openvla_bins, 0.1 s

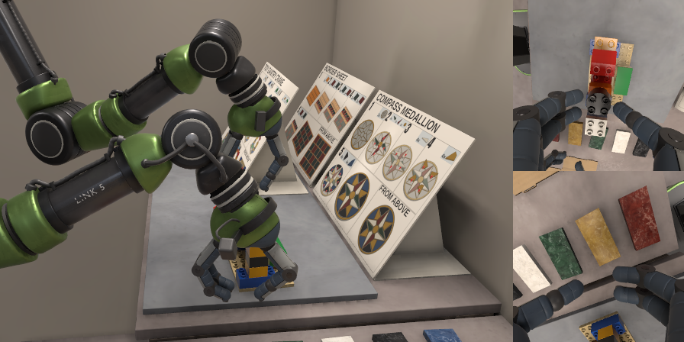R -18 175 703, -3 94 34, -99 -8 14, 29, tips 0 -24 129, 12 23 131, -12 23 130. L -11 21 876, -7 95 31, 97 -1 25, 35, tips 0 26 144, 12 -26 146, -12 -27 147. Base. Camera 495, 3 -94 -34

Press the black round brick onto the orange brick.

128 128 128 128 128 128 59 128 128 128 128 128 128 128 128 128 114 119 129 128 128 128 106 128 128 128 128 128 128 128 128 128 128 128 128
